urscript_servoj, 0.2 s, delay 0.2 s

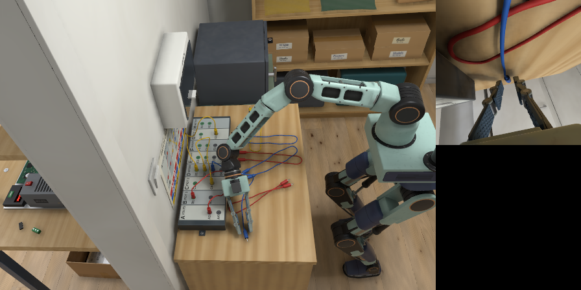R joints 6 73 22 69 39 59 53, 573 296 789, -21 80 -57, -97 -25 1, 28. Torso joints 328. Base. Camera 506 942 2005, 12 -65 -75, -99 -7 -10
servoj([0.1012, 1.2713, 0.3920, 1.2023, 0.6769, 1.0343, 0.9326])
rq_move(202)
set_torso([0.328])
set_base([0.000, 0.000, 0.0000])

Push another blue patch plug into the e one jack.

servoj([0.1005, 1.2819, 0.3914, 1.1980, 0.6770, 1.0284, 0.9262])
set_base([0.000, 0.000, 0.0001])
